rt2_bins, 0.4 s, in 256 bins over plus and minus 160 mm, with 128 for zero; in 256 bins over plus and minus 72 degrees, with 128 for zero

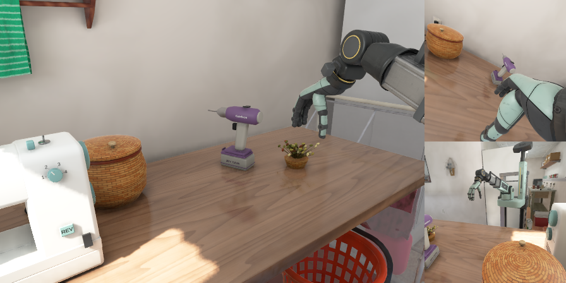R 659 10 281, 2 7 -100, 100 4 3, 85, tips 15 -3 124, 21 96 126, 4 98 125, -12 98 122. Camera 28 509 514, 89 -33 -33, -35 -94 -2

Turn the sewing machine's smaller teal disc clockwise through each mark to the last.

0 147 200 110 149 118 139 61 128 131 128 128 126 128 128 126 128 128 126 128
